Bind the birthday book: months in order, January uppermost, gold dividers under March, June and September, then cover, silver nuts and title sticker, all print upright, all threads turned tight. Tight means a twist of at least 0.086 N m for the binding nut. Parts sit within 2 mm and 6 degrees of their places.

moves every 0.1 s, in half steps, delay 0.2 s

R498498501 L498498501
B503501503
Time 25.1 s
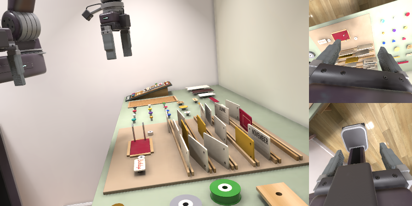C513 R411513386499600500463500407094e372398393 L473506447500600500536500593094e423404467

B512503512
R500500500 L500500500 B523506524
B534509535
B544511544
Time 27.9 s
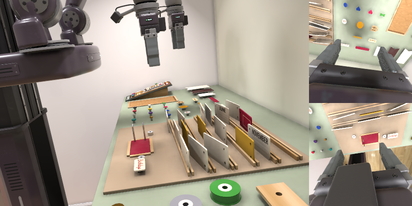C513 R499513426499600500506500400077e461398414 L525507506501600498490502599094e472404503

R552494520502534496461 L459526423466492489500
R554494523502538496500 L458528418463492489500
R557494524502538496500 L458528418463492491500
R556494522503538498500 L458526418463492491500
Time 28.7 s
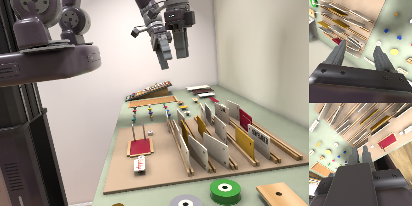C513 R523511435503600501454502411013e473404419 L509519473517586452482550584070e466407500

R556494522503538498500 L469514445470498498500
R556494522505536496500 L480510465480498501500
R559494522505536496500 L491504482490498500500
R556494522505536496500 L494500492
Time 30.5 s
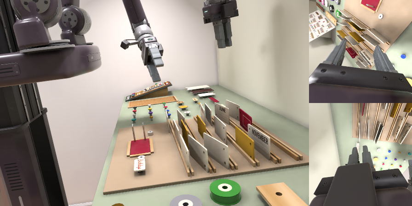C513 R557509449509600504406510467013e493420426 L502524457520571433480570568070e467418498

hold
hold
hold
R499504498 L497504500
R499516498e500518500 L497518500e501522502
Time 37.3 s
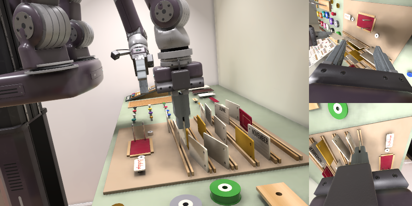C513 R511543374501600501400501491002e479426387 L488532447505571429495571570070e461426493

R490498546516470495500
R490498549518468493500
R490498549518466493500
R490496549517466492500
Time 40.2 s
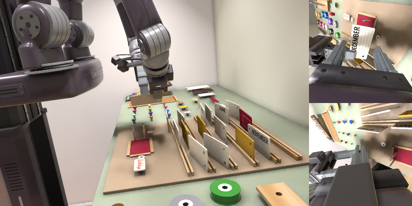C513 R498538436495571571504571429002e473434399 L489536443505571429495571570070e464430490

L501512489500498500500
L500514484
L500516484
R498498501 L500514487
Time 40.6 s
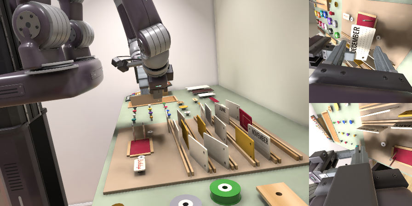C513 R498538436495571570504571429002e473434399 L489538441505571429495571570070e464431489

L500508490500500500500
hold
hold
L498498501500500500482
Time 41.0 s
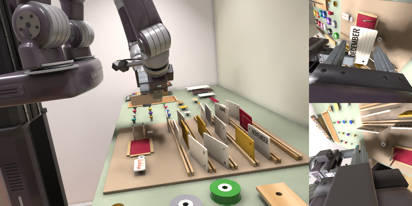C513 R499538436495571570504571429002e473434400 L490541438505571430495571571070e466434486

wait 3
L497498500500500500496
hold
hold
R498498501500500497512 L498500501
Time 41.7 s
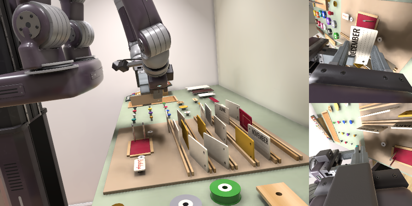C513 R498538436495571570504571429002e473434400 L490541438505571430494571571055e466434486

hold
R498500501500500500500
hold
R497498500
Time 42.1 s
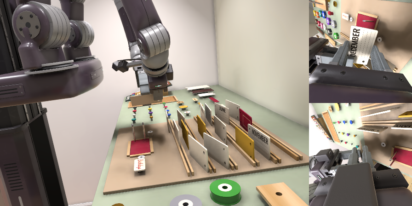C513 R499538436496571571505571429014e473434399 L490541438505571430494571571055e466434486

R498492494
R500486487
R501478476499498498500e500480487 Le498500501
R505472465496494495500
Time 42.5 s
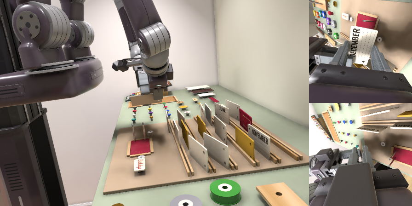C513 R499537435496571571505571429014e473434399 L490541438505571430494571571055e466434486

R510484461491488489500 L498498497501496504500
R517500464488484482500 L495500494504492512500
R521506463485480478500 L493502491511488520500
R523508461483476478500 L492502486513484526500
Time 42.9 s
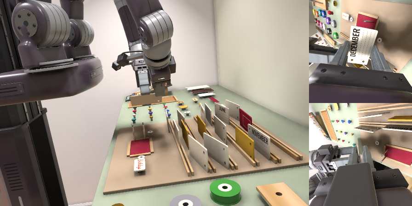C513 R501534428496574567514567427014e472430396 L489541437504571430491570571055e466434486

R523510461481476479500 L492502483514482527500
R521510463482478481500 L492502483516482526500
R521508463483476482500 L490504485517480525500
R521508463483474482500 L492504483517478525500
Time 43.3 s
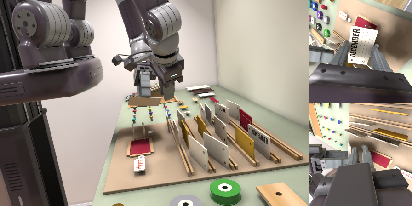C513 R507536418498583556540552424014e472430395 L488542434497579439467557575055e468431479

R521508463482474484500 L492502483519476523500
R521508463482474484500 L492502483519474521500
R521508463480474485500 L489502483518474519500
R521508463482472487500 L489502483518474519500
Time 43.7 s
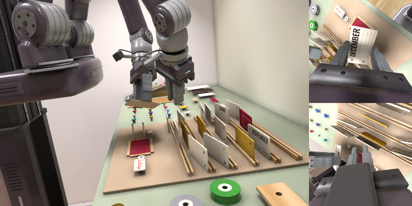C513 R512538410498589546558538428014e473430395 L487543430493586449447540575055e469429474

R523508461482472487500 L492502483519472518500
R522508460480472488500 L495502484520472515500
R522506460481470489500 L493502485520472512500
R523506461483470491500 L490502485522470511500
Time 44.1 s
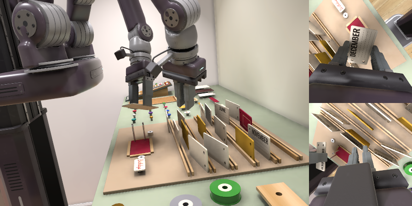C513 R517541402500594534576522439014e475431394 L486544426490591460428521566055e469427467

R521508463481470492500 L492502483520470509500
R523508461481470492500 L493502482519470508500
R523506461479470493500 L492502483521468507500
R522506460479468493500 L493502485521466504500
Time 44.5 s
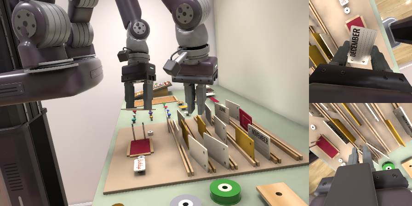C513 R522543393499598521589510456014e478433393 L484545422490596472414505551055e469427460

R522506460481470495500 L493502485518466501500
R521506463482472497500 L495500484517466499500
R516504472486476498500 L495500484519466498500
R511502481489484499500 L495502484518466496500
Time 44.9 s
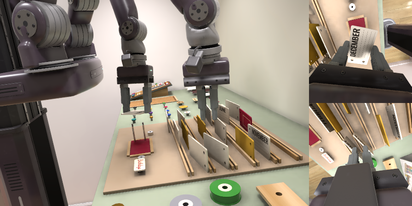C513 R528545383500600507598501478014e482436392 L483545418493599485404497528055e466427453

R504500489494492499500 L495508484515466496500
L496514485512470493500
R498498501499500498500 L497518490509478493500
L495518494505486496500
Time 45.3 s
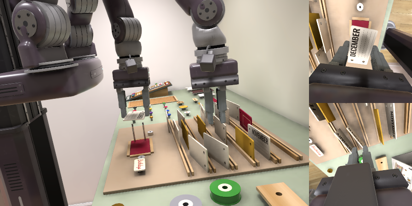C513 R530546379500600501599500489014e484437392 L483547414497600496400497503055e462430448

L496512498502492499500
hold
hold
hold
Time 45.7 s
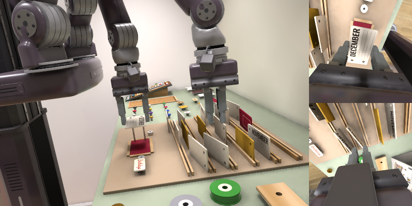C513 R530546379501600500599499489014e484437392 L482550413500600500400500493055e461434444

L499504506501500502500
L501510507
L501516504
L500518503
L497522502
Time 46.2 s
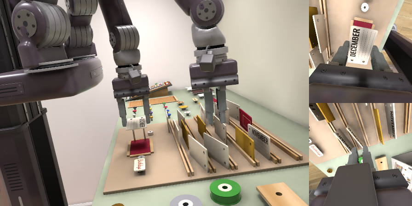C513 R530546379501600500599499488014e484437392 L483553413499600500400499493055e463436443

L497526502
L498538501
L498548501
L498544501
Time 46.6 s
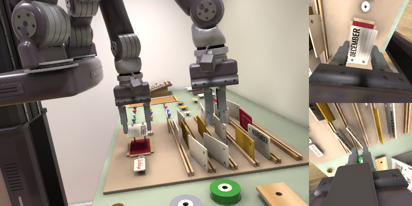C513 R530546379501600500599499488014e484437392 L483560413499600501400499493055e464441441

L498536501
L498524501
L498512501
hold
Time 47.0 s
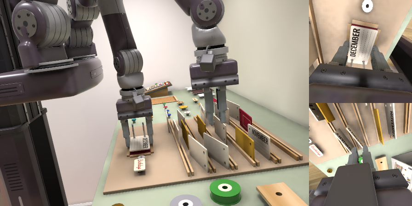C513 R530546379501600500599499488014e484437392 L483568413499600501400499493055e466447438

L497498502500500500510
hold
L498498501
hold
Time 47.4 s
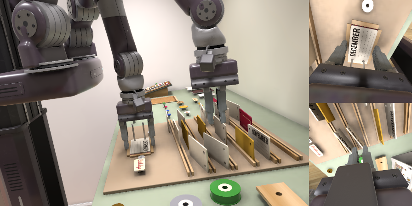C513 R530546379501600500599499488014e484437392 L483569413499600501400499493065e466448438

hold
L498498501500500500492
hold
hold
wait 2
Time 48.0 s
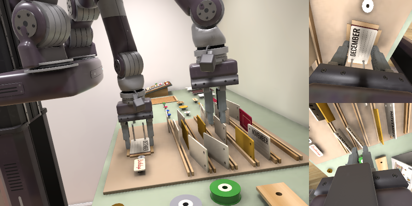C513 R530546379501600500599499488014e484437392 L483569413499600501400499493057e466448438

R501498504 L497484502
R507498509500498500500 L497466502
R527500524500492500500 L498442501
R548502541498488501500 L500422503500502500513
R566504555498484501500 L499424511495504504500
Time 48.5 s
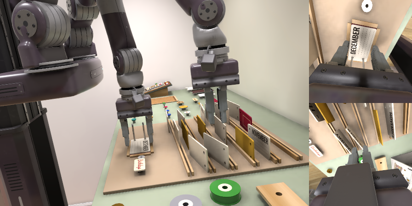C513 R531546380501600501599499489014e484438392 L483565413499600501400499493057e465445439

R575506563500482500500 L498436520491508507500
R573510560502482499500 L499454531483514511500
R560514550500484497500 L500470541477518513500
R539514533499490498500 L500476546473520511500
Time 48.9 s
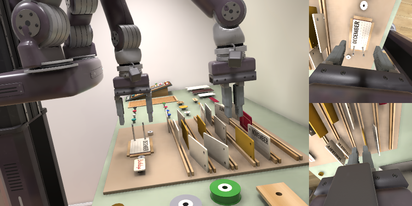C513 R545547391499600500600501501014e493444398 L483550415497600497400497497070e463432446

R519512518 L500478546471520508500
R506506508502498499500 L502478544467520503500
L504478543466518499500
L505478542467518493500
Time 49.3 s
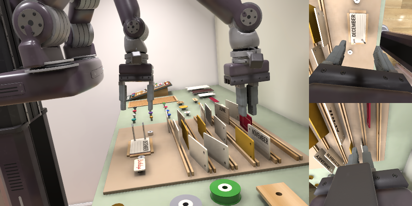C513 R555551399499600499600501509014e499451402 L483543426487596475402490514070e469424462

L507478541468516489500
L508478539468514485500e509496557
L507478538469512481500e508496555
L507480538471512477500e507498551
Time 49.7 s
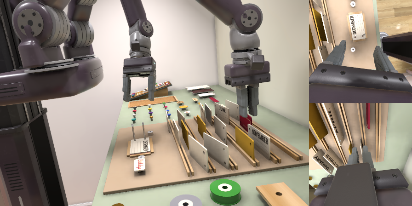C513 R555551399500600500600500509014e499451402 L484539434487589456403499526070e470423472

L507480538473510476500
L506480533476508476500
L506484531480506475500
L503490520486504483500
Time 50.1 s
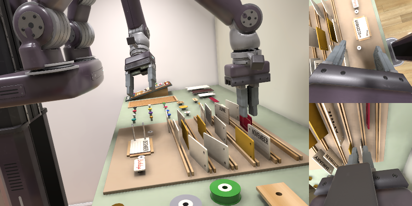C513 R555551399500600500600500509014e499452402 L486535442497578437408522532070e472422484

L500494510494502492500
hold
hold
hold
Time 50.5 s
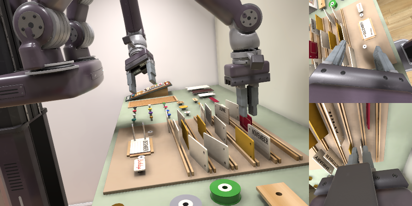C513 R555551399500600500600500509014e499452402 L487532447505570429412537531070e471423490

hold
R498504491
R499512483499500498500
R500524484
